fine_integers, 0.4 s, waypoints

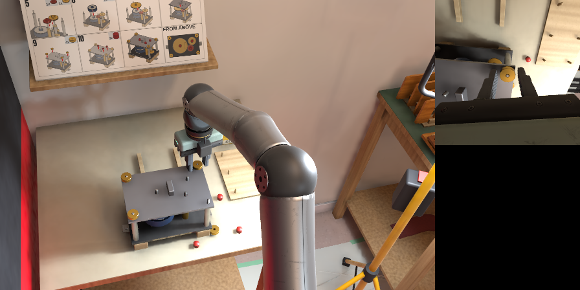R 600 -177 154, 0 0 -100, -16 -99 0, 34. Base. Camera -40 268 1100, 52 -41 -74, -56 -82 6
59982,-17700,15442,31312,-2442,40,3413,0,0,0

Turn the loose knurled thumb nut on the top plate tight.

60003,-17744,15425,29143,11755,-89,3413,-4,-6,-4
